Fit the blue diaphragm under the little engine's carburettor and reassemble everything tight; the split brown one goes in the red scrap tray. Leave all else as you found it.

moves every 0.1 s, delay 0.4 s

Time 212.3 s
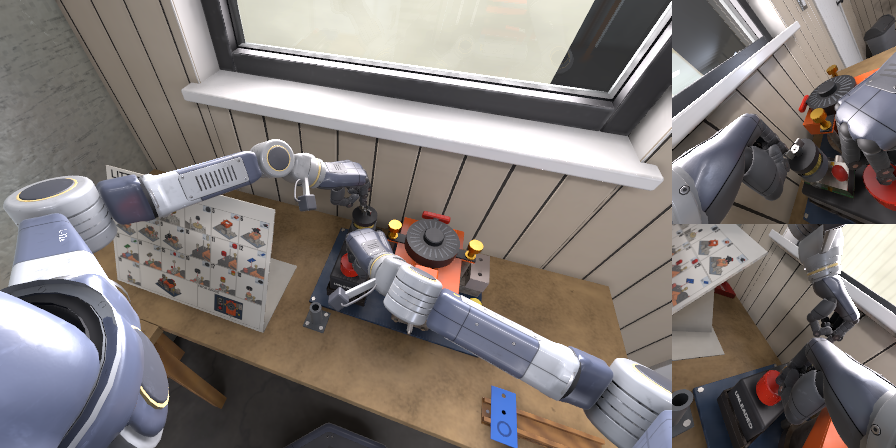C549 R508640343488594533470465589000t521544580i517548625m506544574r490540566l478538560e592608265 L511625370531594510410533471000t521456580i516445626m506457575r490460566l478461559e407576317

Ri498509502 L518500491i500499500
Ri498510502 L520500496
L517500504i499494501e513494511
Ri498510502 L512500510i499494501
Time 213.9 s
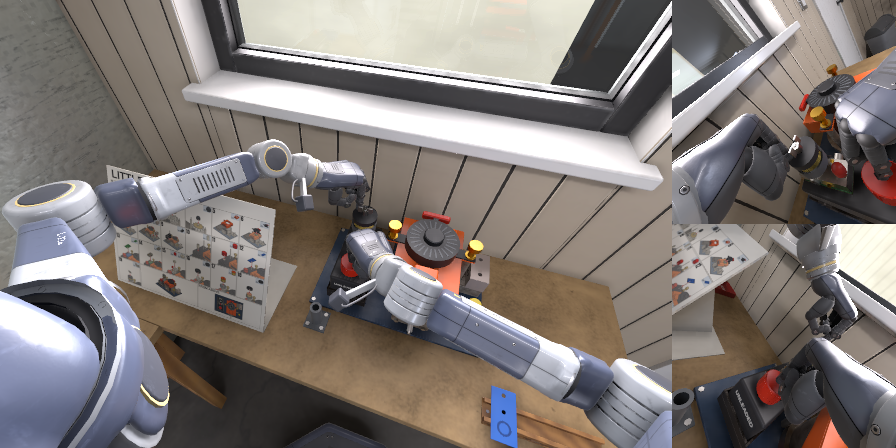C549 R508640343488594533470465589000t521544580i517550625m506544574r490540566l478538560e592608265 L511625369531594510410533471000t521456580i517452625m506457575r490460566l478461559e406576316

Ri498511502 L505495496
Ri498512502 L499488501
Ri498512502 L498486504499503504500
Ri498512502 L501489505498508508500
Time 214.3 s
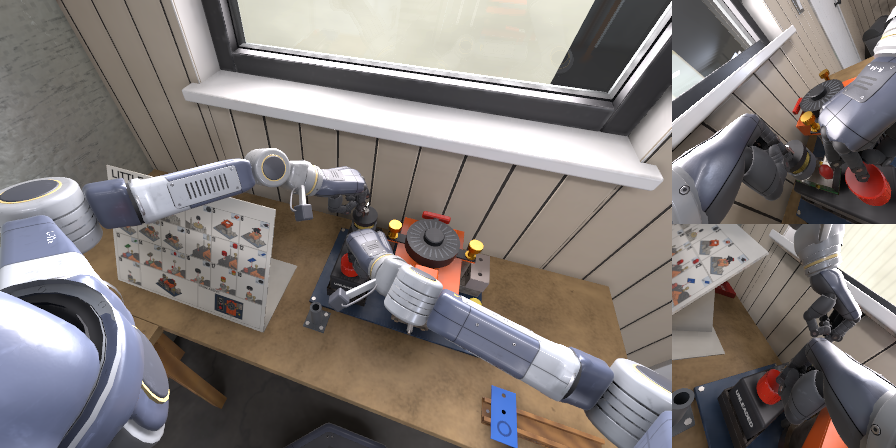C549 R508640343488594533470465589000t521544580i517550625m506544574r490540566l478538560e592608265 L512625364531594510410533471000t521456580i517452625m506457575r490460566l478461559e406574317

Ri498512502 L504492506498511510500e518484516
L505496506498511511500
Ri498512502 L506497505498511511500
Ri498512502 L506497505498512511500
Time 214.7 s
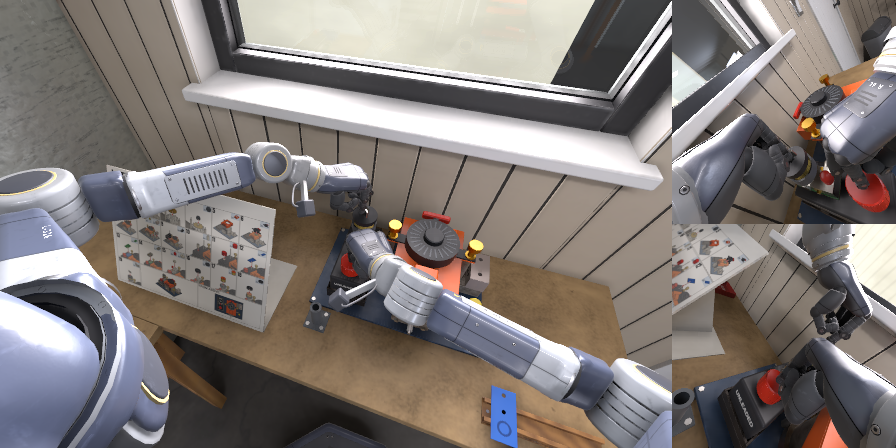C549 R508640343488594533470465589000t521544580i517550625m506544574r490540566l478538560e592608265 L512621364529595509409531472000t521456580i517452625m506457575r490460566l478461559e406571318

L505497505499511511500
L505497505499511510500
L503498503499508507500
L501500502499503503500
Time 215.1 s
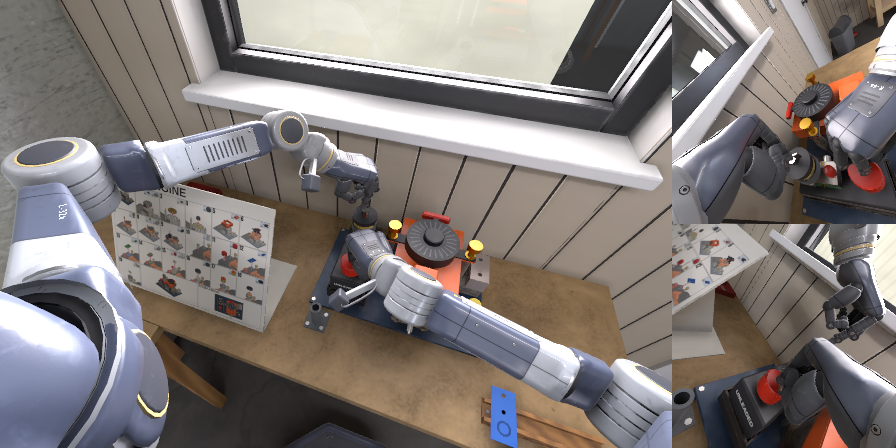C549 R508640342488594533470465589000t521544580i517550625m506544574r490540566l478538560e592608265 L514618365513599502401513490000t521456580i517452625m506457575r490460566l478461559e417564326

hold
hold
hold
Lt500499504i499495502m500500502
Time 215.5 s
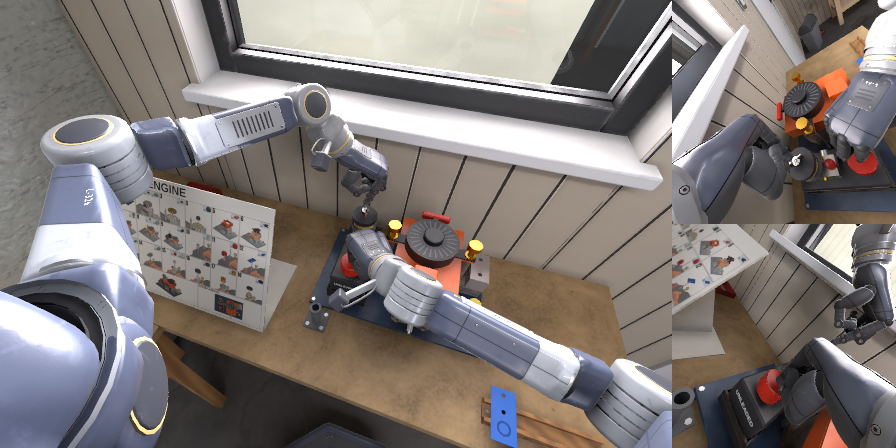C549 R508640342488594533470465589000t521544580i517550625m506544574r490540566l478538560e592608265 L516617366500600500400500503000t521456580i517452625m506457575r490460566l478461559e425561329

Lt499504522i500484504m500499514
Lt496524541i500464504m499482538
Lt495548538i505451499m499451546l501500500
Lt496551521i505464498m501441534
Lt498531505i503481497m501454513
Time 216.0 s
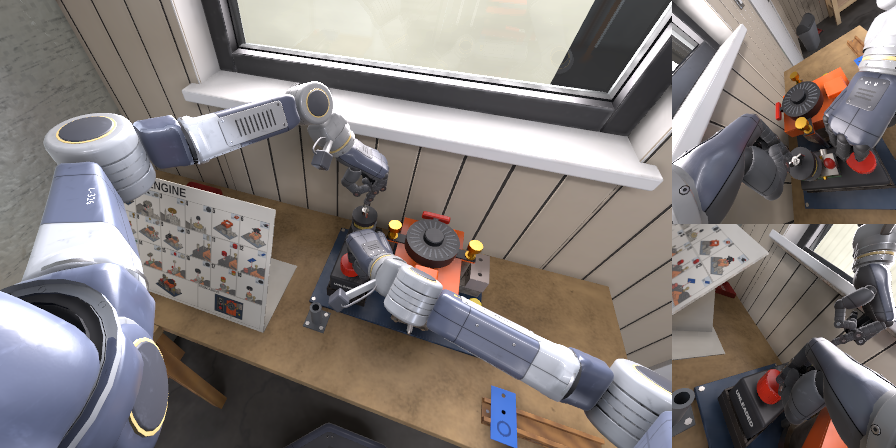C549 R508640342488594533470465589000t521544580i517550625m506544574r490540566l478538560e592608265 L516617366500600500400500503000t521456587i517447626m506457578r490460566l478461559e425561329

Lt499514498i504487496m501479501
Lt500506499m501493500
Lt500504499
Lt500497501i501500500m500503500
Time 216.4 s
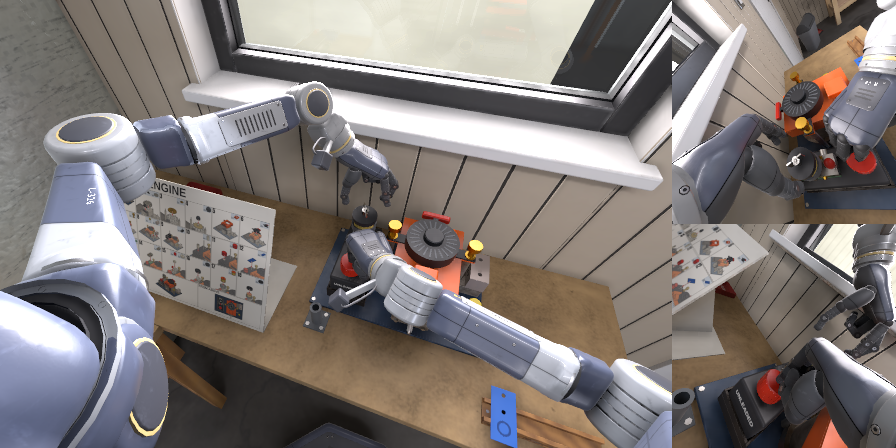C549 R508640342488594533470465589000t521544580i517550625m506544574r490540566l478538560e592608265 L516617366500600500400500503082t516503625i521404627m505407625r490460566l478461559e425561329

L499503501500496500500t500485501i500508500m500512500
L499505502500491500500i500509500
L499507502500492500500t500489500i500507499m500512500e496495499
L500508501500495500500t499490500i500508499m500512500
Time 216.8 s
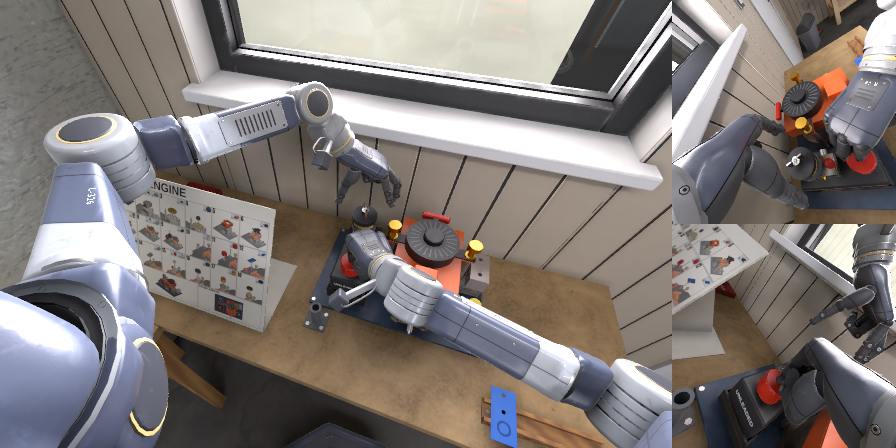C549 R508640342488594533470465589000t521544580i517550625m506544574r490540566l478538560e592608265 L516617366500600500400500503096t515511623i524399626m507395626r490460566l478461559e425561329

L500508501t499487500i500510500m500512500
L500508501t500487500i500511500m500512500
L499507501t500490500i500511500m500512500
L500508501t500491500i500511500m500512500
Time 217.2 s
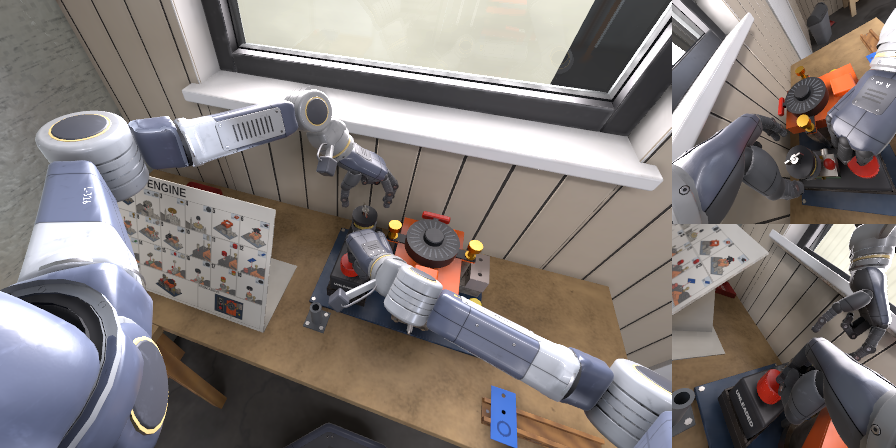C549 R508640342488594533470465589000t521544580i517550625m506544574r490540566l478538560e592608265 L516619367500600500400500493070t515495625i524409626m506410625r490460566l478461559e423560329

L500509501t500492500i500512500m500507500
L500510501t500498500i500506500m500506500
L499507501t500497500i500505500
L499504501t500496499i500502499m500504499
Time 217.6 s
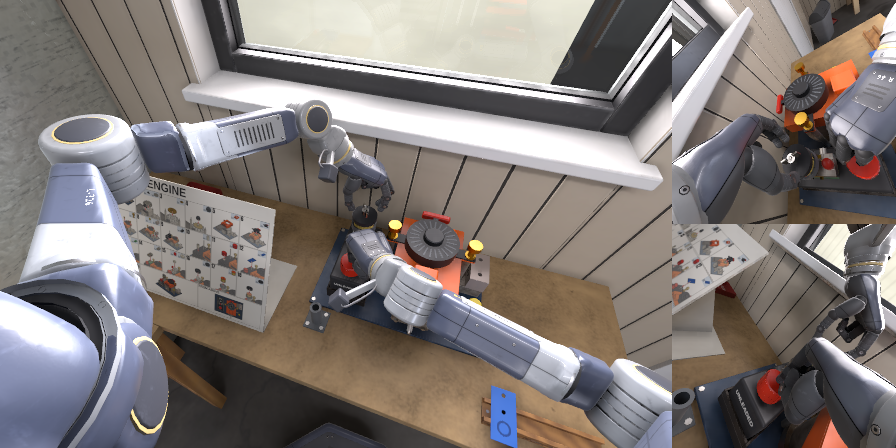C549 R508640342488594533470465589000t521544580i517551625m506544574r490540566l478538560e592608265 L516622367500600500400500492041t515481625i523423626m506426626r490460566l478461559e423562329

Lt500498500i500502500m500501500
Lt500498500i500503500m500503500
Lt500496500i500504500m500504500
Lt500495500i500505500m500505500
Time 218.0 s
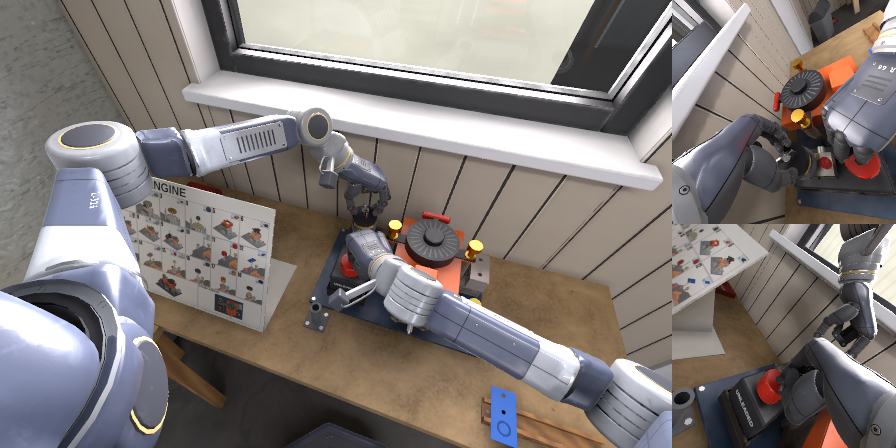C549 R508640342488594533470465589000t521544580i517551625m506544574r490540566l478538560e592608265 L516625367500600500400500492029t515476625i523431626m506431625r490460566l478461559e424563329

Lt500495500i500505500m500505500
Lt500496500i500505500m500505500
Lt500495500i500505500m500505500
Lt500495500i500505500m500505500
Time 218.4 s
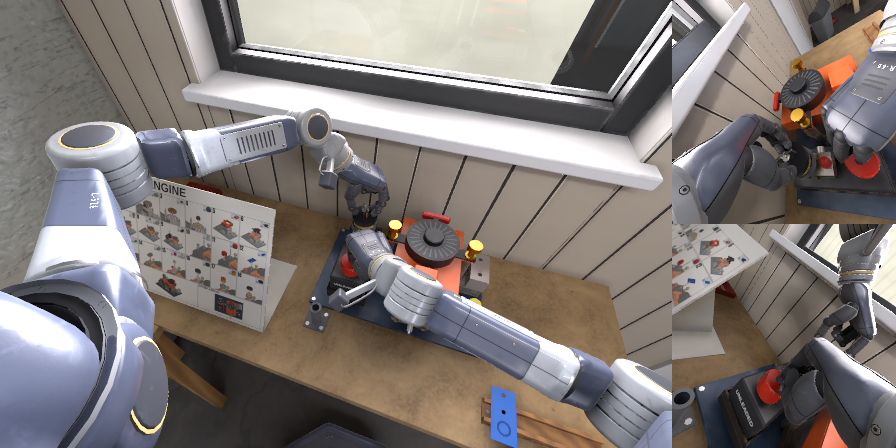C549 R508640342488594533470465589000t521544580i517551625m506544574r490540566l478538560e592608265 L516625366500600500400500492021t515472624i523436625m506436625r490460566l478461559e424563329

Lt500495500i500505500m500505500
Lt500498499i500502499m500501499
Lt501493498i499503499m500503498r500500499l501500499
Lt501488496i499505498m500505497r500500497l501500497
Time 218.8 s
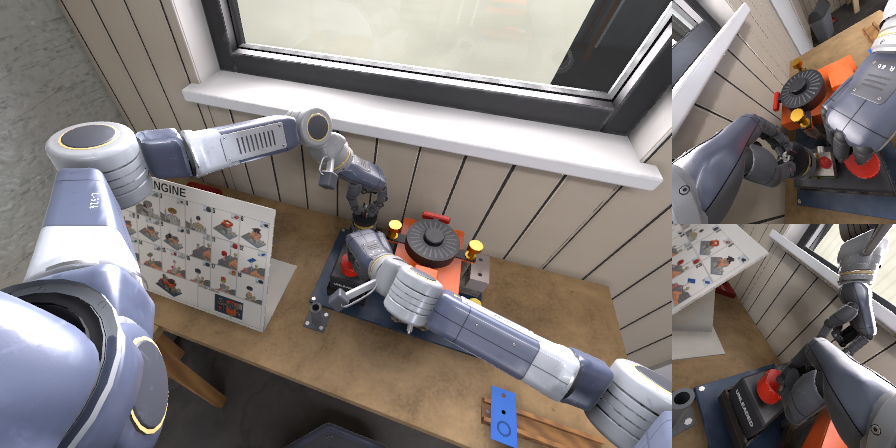C549 R508640342488594533470465589000t521544580i517551625m506544574r490540566l478538560e592608265 L516625366500600500400500492011t515467625i524441626m506441626r490460566l478461559e424563329

Lt501487495m499506497
Lt501487495i499507497m499507497r500500497
Lt501488496r500500497l501499497
Lt500490497m500506498
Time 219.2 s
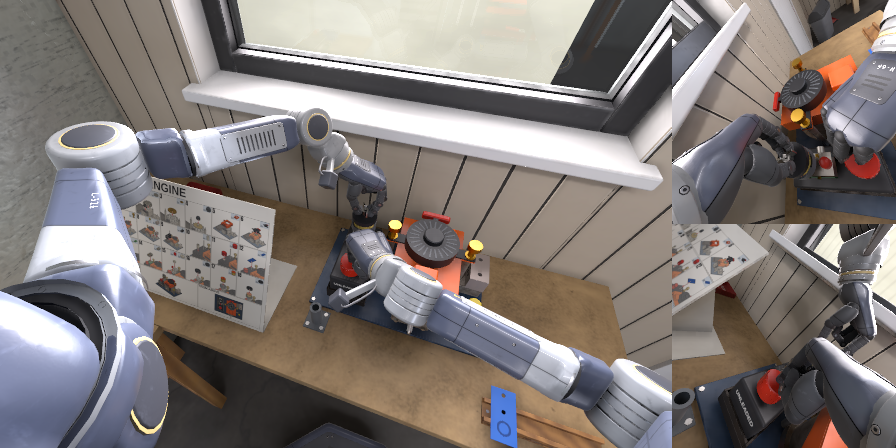C549 R508640342488594533470465589000t521544580i517551625m506544574r490540566l478538560e592608265 L516625366500600500400500492009t515466624i524442626m507442625r490460565l479461558e424563329

Lt500492498i499506498m500504498r500500497
Li499505499m500504499r500499497l500500498
L500500501l500500498
L500497501r500499497l500500498
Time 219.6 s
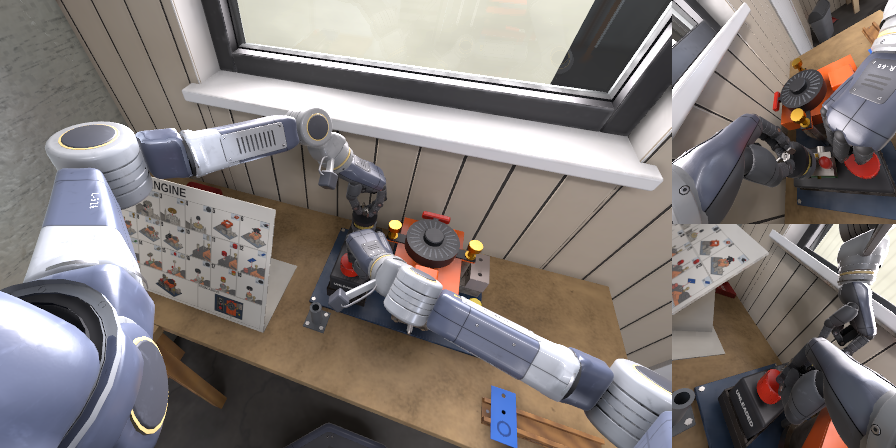C549 R508640342488594533470465589000t521544580i517551625m506544574r490540566l478538560e592608265 L516625366500600500400500492007t515465624i524442625m506443625r490460561l479460555e424563329

L500492501
L499490501
L499490502r500499499l500499499
R502507502 L499490501e499492500
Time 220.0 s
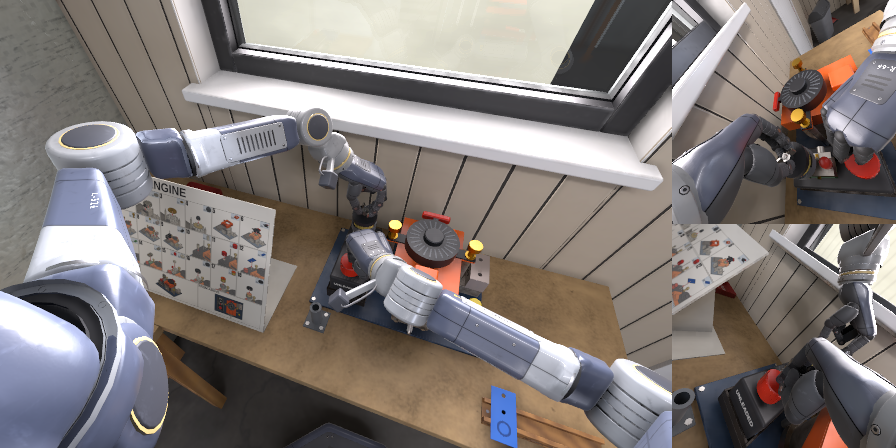C549 R508640342488594533470465589000t521544580i517551625m506544574r490540566l478538560e592608265 L516625366500600500400500492008t515465624i524442626m506442625r490459559l479460553e424563329

R503497502 L499491499e498491500
R511483498499504499500e500494504 L498490491499499500500m500504498r500499499l500499500e494489497
R521470488500507499500i499508501e513494495 L496487481500498500500
R531468478501509499500i501494499e518495486 L494484470500496500500
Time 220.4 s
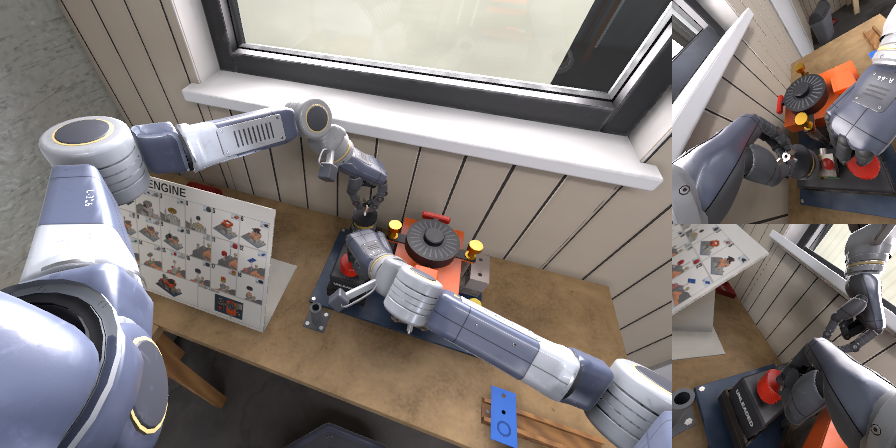C549 R508640342489594532470466589000t521544580i516552626m506544574r490540566l478538560e592608265 L516620366500600500400500492008t515465624i524442626m506443625r490458557l478459551e423560329

R538472474502511500500i501491498e519497479 L493483463500495500500
R542478475501512500500i501492498 L493487461500496500500
R546482479501512499500 L492492461500496500500t501489497i498506498m500505498
R549488483501511499500e520499465 L492501462500495500500t501488496i498507497
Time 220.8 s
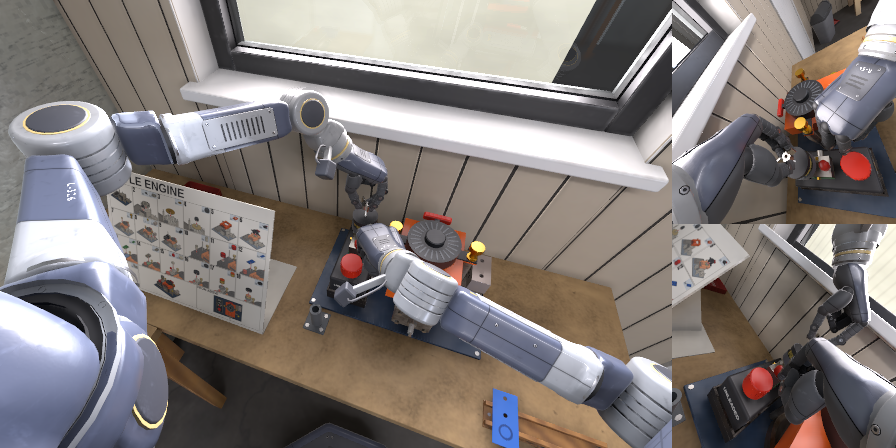C550 R517630337493594533478467592000t521544580i516556627m506544574r490540566l478538560e596605261 L514615358500600500401500489008t515465624i524442626m506443625r490457556l478458551e418554324

R551494485501511499500i500499500e520497462 L492511463499495500500t501487496m500506497e487497491
R552499487501511499500e518496459 L494521468499496500500e491507495
R551502490501511499500e515496457 L495529474500497500500
R552504491501511500500e511495457 L495534478500498500500
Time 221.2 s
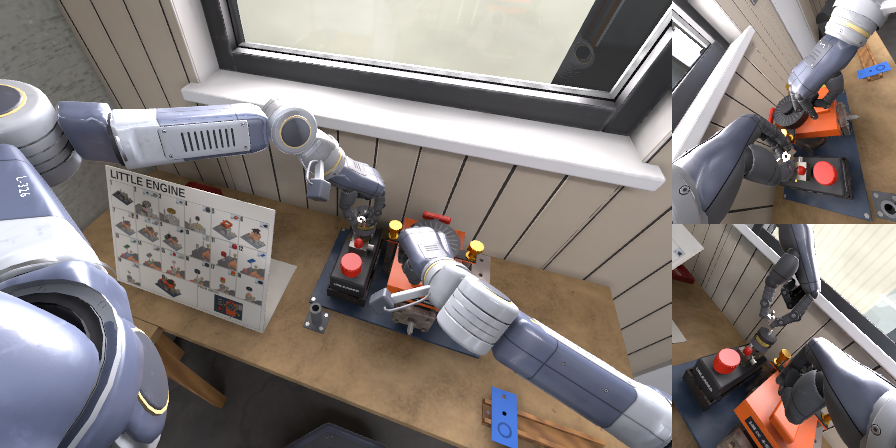C549 R537622328499593536494464593000t521544580i517549625m506544574r490540566l478538560e605606248 L510611342500600500402500482008t515465624i523442626m506443625r490457556l478458551e410546319

R552505491501510500500e508493458 L496536479500498500500
R552505491501510499500e506492460 L496536480500498500500
R552504492501510499500e503492463 L496536480500498500500
R551504492501511500500e502492466 L495536481500497500500
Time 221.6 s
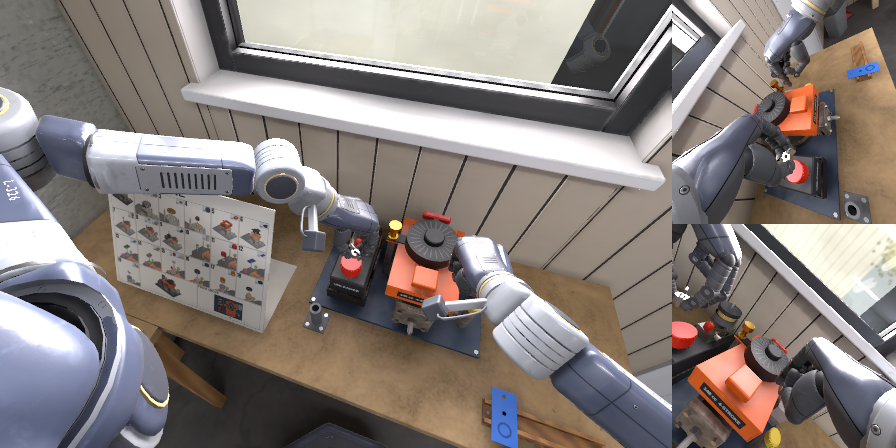C549 R560622324506593537510463592000t521544580i517548625m506544574r490540566l478538560e611604229 L507623331500600500403500477007t515465624i523442625m506443625r490457556l478458551e408548318

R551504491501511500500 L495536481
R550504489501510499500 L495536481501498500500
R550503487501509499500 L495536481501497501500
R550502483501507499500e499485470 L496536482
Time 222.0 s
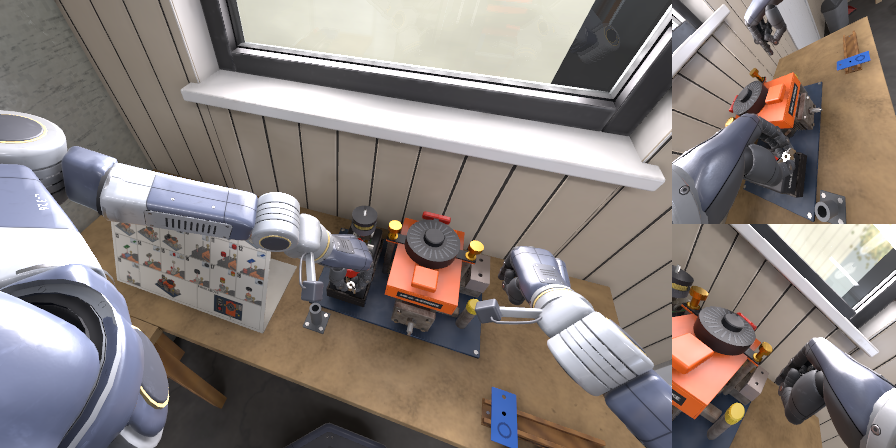C549 R583624320512592537524461589000t521544580i517548625m506544574r490540566l478538560e613600212 L505639322500600499404500473007t515465624i523442625m506443625r490457556l478458551e407559318

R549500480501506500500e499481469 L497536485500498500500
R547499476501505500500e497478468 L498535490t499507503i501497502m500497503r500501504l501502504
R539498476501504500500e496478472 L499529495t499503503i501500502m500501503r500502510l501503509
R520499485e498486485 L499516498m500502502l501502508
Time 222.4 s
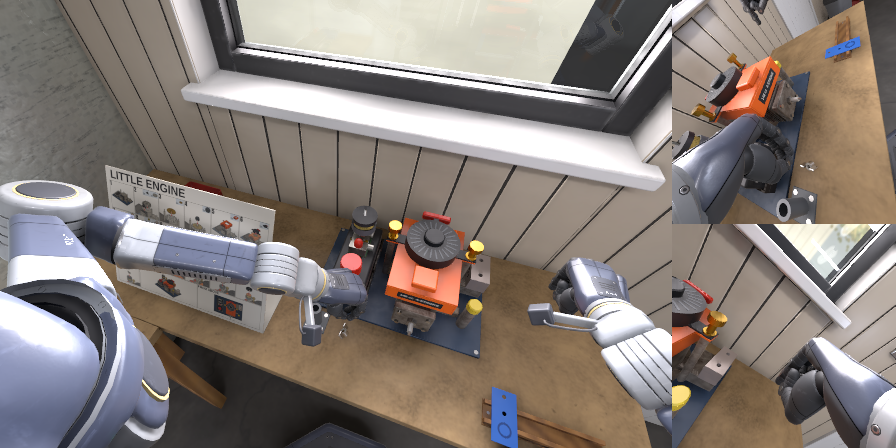C549 R605626314518591536535460585000t521544580i517548625m506544574r490540566l478538560e612596198 L504655314500600500404500470000t516457622i523447624m506447623r490457556l478458551e404579313

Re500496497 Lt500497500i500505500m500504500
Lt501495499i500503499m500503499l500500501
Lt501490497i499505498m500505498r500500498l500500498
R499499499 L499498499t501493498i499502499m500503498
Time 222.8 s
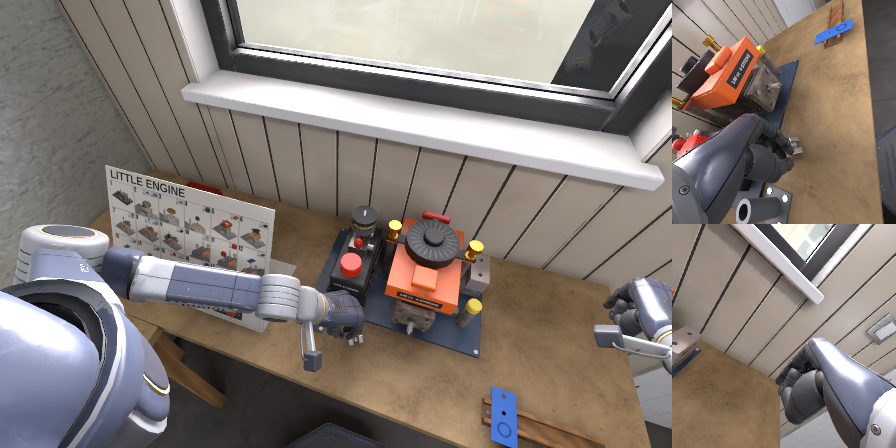C549 R621625306519591536540459582000t521544580i517548625m506544574r490540566l478538560e610587187 L503667312500600499405500469000t515460625i524446626m506447626r490459564l479461559e404590308

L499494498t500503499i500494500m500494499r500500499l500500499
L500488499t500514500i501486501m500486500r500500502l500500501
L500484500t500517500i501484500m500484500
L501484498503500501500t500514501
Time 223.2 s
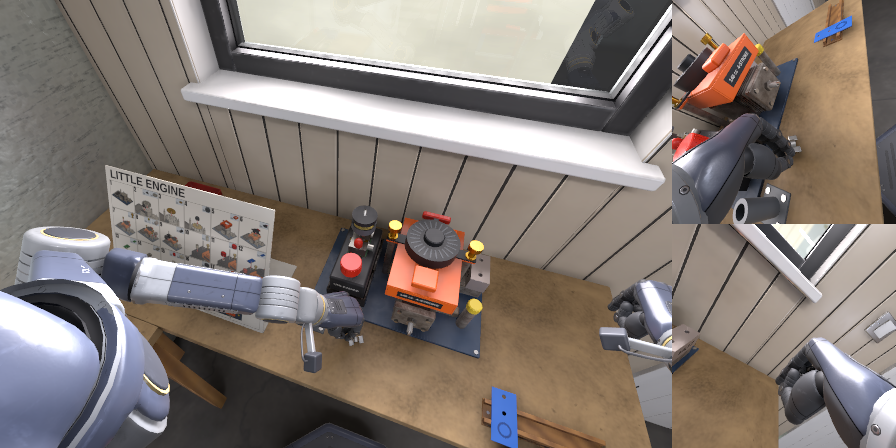C549 R621625306519591536540459582000t521544580i517548625m506544574r490540566l478538560e610587187 L503667311500600499405500469000t515457624i523449625m507449625r490459564l479461558e404590308

L502486497508500503500i500495500
L503490496513501504500
L504495496516501505500
L505499496516500505500
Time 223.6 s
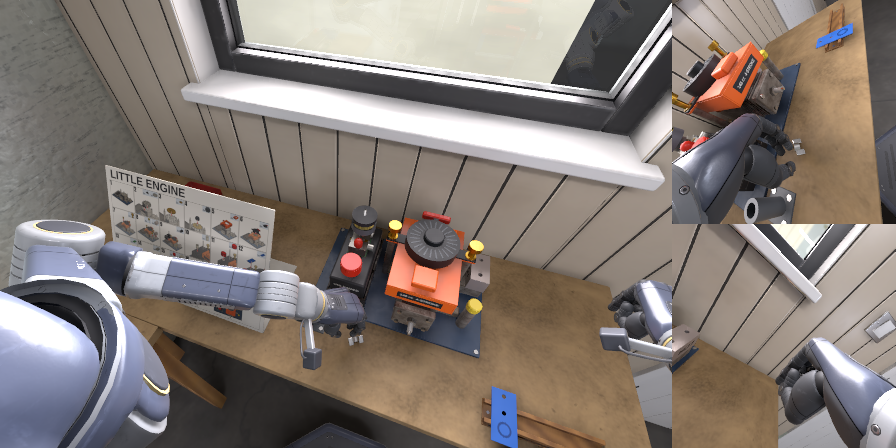C549 R621625306519591536540459582000t521544580i517548625m506544574r490540566l478538560e610587187 L503662312500600500405500469020t515470624i524435625m507435625r490460566l478461559e403587309

L505500496516500505500
L505500497517501505500
L505500496517501506500
L505500496516500506500
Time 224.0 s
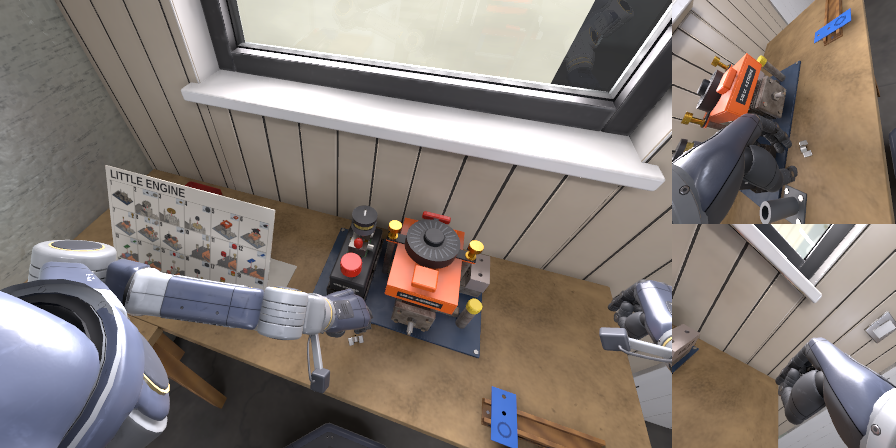C549 R621625306519591536540459582000t521544580i517548625m506544574r490540566l478538560e610587187 L505658311493597522405500470028t515475625i524432626m507432625r490459566l478461559e407597305

L505500496516500505500
L504500496517501505500
L504501497517501505500
L505501497516500505500
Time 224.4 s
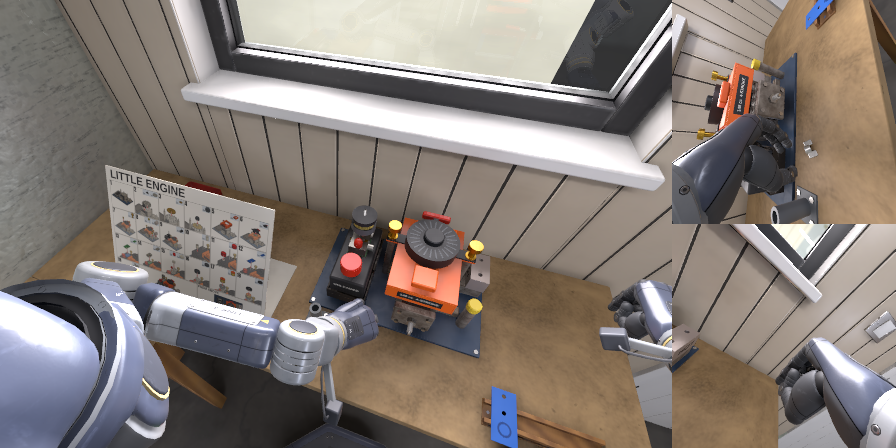C549 R621625306519591536540459582000t521544580i517548625m506544574r490540566l478538560e610587187 L507658310486588546405500470028t515475625i524432626m507432625r490459566l478461559e414607303

L504501497516500505500
L503501497512501504500
L501500498
hold
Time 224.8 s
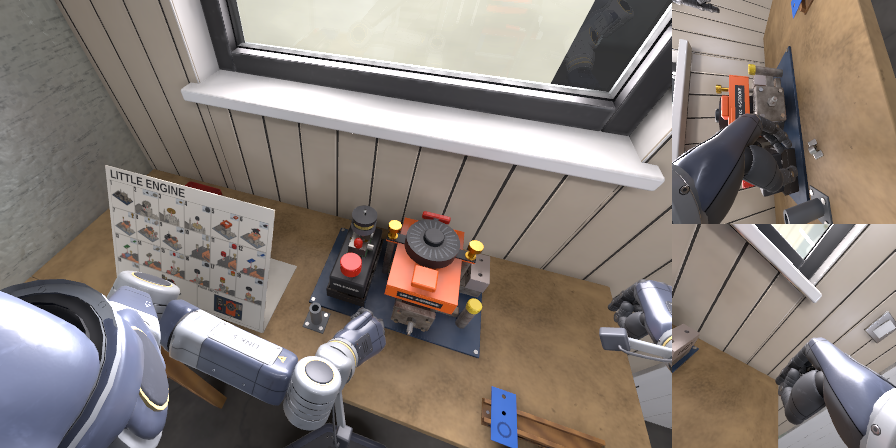C549 R621625306519591536540459582000t521544580i517548625m506544574r490540566l478538560e610587187 L509658310481575564404500471028t515475625i524432626m507432625r490459566l478461559e421612303

hold
hold
hold
hold
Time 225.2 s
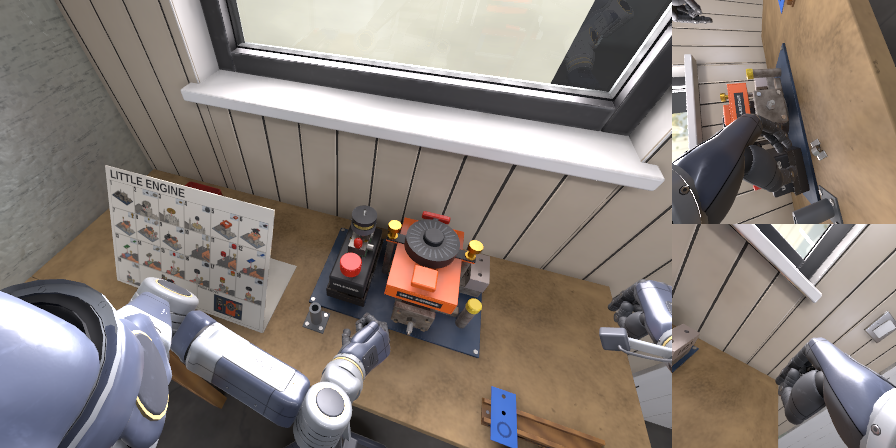C549 R621625306519591536540459582000t521544580i517548625m506544574r490540566l478538560e610587187 L510658310478564573404500472028t515475625i524432626m507432625r490459566l478461559e427616302

L499499498
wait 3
Lt500501500i500498500
Lt499509501i498489502m499507496
Lt500522502i497475502m498519478
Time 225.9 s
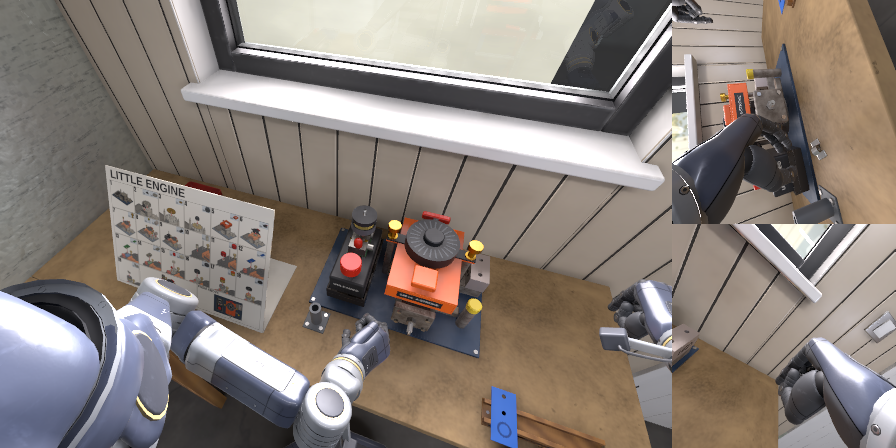C549 R621625306519591536540459582000t521544580i517548625m506544574r490540566l478538560e610587187 L510657309478565573404500472028t515475625i524432626m507432625r490459566l478461559e427616302

Lt500532499i494469499m499524460
Lt501529497i495474496m501515458
Li494486496m501505472
Lt500508498
Lm500500496
hold
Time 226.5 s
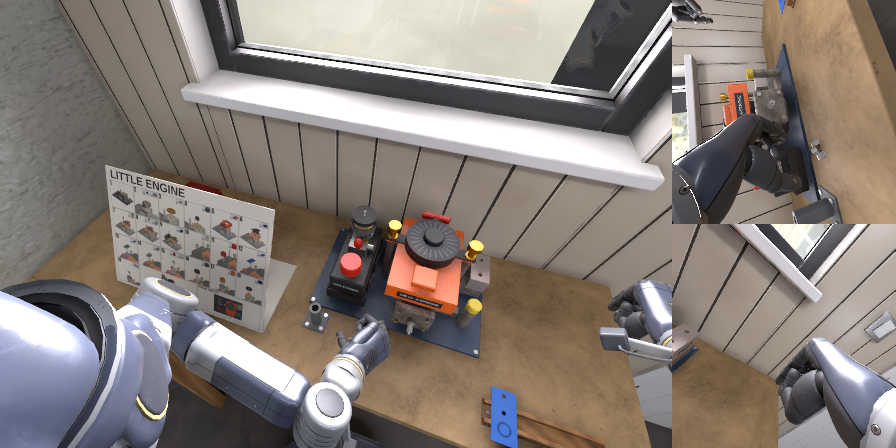C549 R621625306519591536540459582000t521544580i517548625m506544574r490540566l478538560e610587187 L510657309478565573404500472056t515500626i520404627m506455594r490459566l478461559e427616302

hold
hold
Lt500499500i500502501
L499501500t500491502i500514502
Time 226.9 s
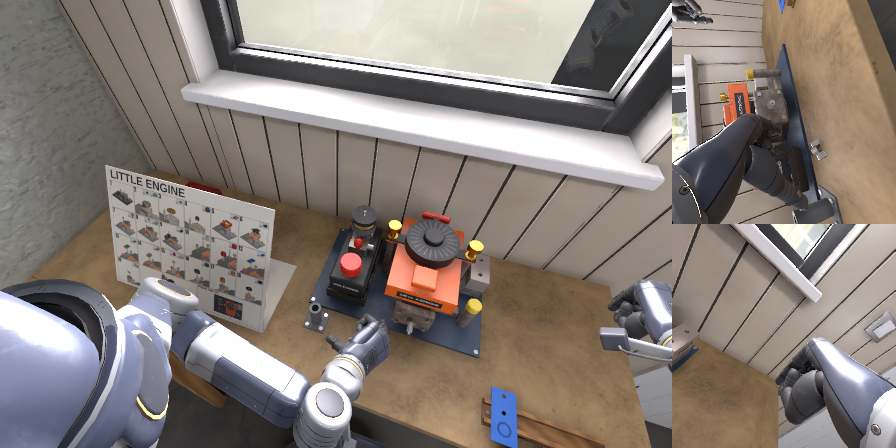C549 R621625306519591536540459582000t521544580i517548625m506544574r490540566l478538560e610587187 L510657309478565573404500472072t515512623i515395624m506456575r490459566l478461559e427616302

L498503500t500488501i500516501
L498504499501501500500t500485501i500513501
L499504499t500489500i500510500
L499504500500501500500t500489500i500512500
L499504500t500488500
L499504500500501500500t500489500i500504500
L499504500500502500500t500501500i500501500
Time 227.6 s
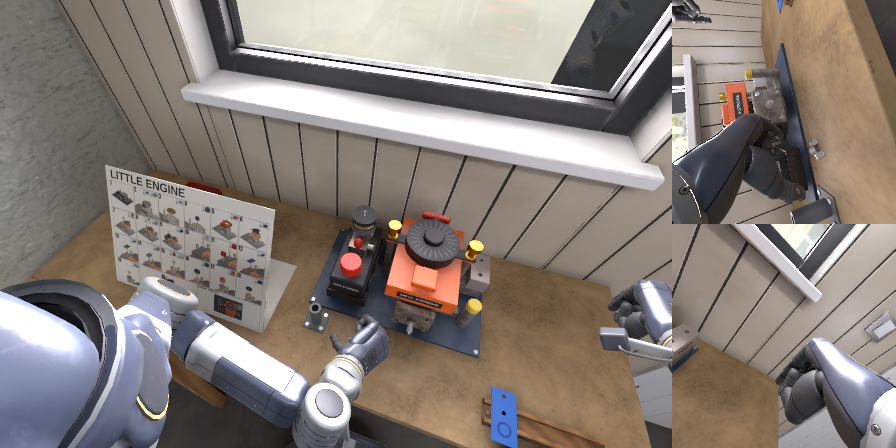C549 R621625306519591536540459582000t521544580i517548625m506544574r490540566l478538560e610587187 L510659309479564574404500472050t515498625i515411626m506456575r490459566l478461559e427616302

L499503500t500499500i500506500m500500499r500500499
L499504499t500499500i500504500r500501500
L499504499500501500500t500496500
L499504499t500495500
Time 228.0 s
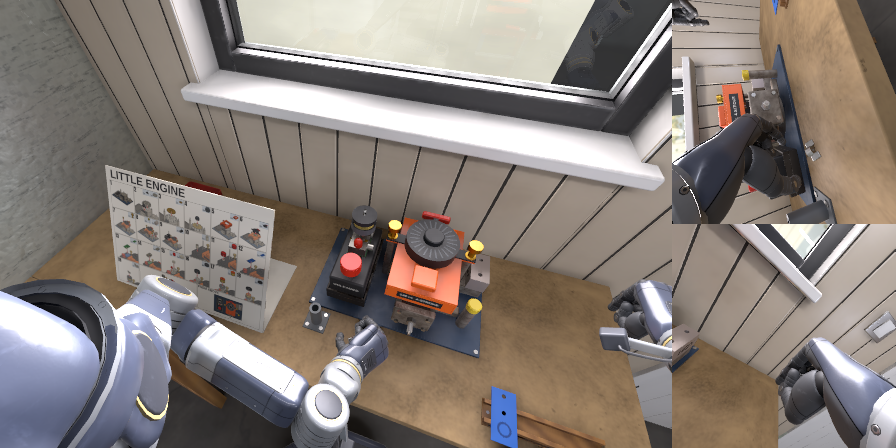C549 R621625306519591536540459582000t521544580i517548625m506544574r490540566l478538560e610587187 L510661310480564574403500474032t515485625i515421626m506456575r490459566l478461559e427615303

L499503500500501499500t500497499i500503499
L499503500t500493499i500508499m500500498r500499498l501500499
L499504500500501500500t500499500i500499500m500500501r500499500l501500501
L499504499
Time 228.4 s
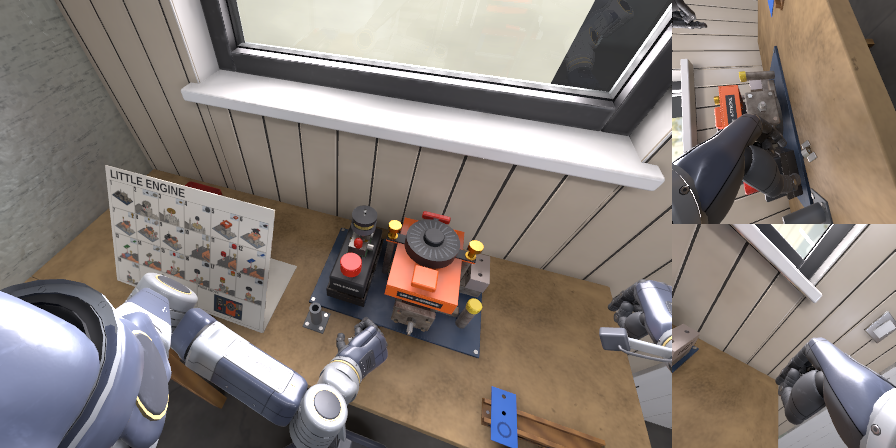C549 R621625306519591536540459582000t521544580i517548625m506544574r490540566l478538560e610587187 L510663310481564574403500475029t515485625i515425626m506456574r490460566l478461559e427615303

L499504499l500500501
L499504500500501500500
L499505500
L499507500
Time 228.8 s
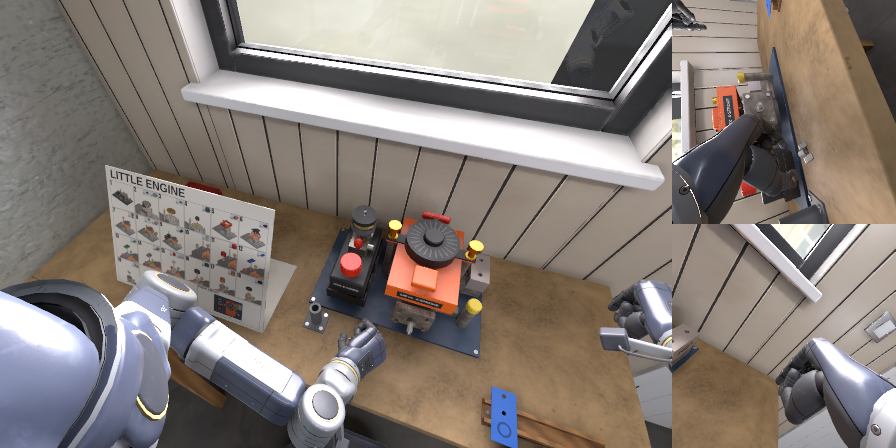C549 R621625306519591536540459582000t521544580i517548625m506544574r490540566l478538560e610587187 L510664310482564575403500477023t515480624i516428625m506457573r490460565l479461559e426614304

L499508499500501500500
L499508499
L499509500
L499508499
